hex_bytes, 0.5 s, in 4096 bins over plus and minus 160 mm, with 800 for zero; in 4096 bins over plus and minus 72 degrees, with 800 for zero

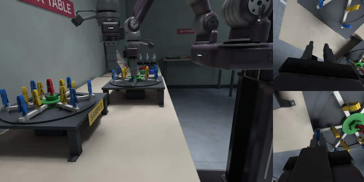R -17 131 792, 0 100 -1, 10 1 100, 11. L -83 57 525, 1 100 0, -29 0 96, 36. Base. Camera 291, -1 27 96, 100 3 0

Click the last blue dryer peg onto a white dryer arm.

8068017CF7FD7FC8008668008008008008008009CD800800800
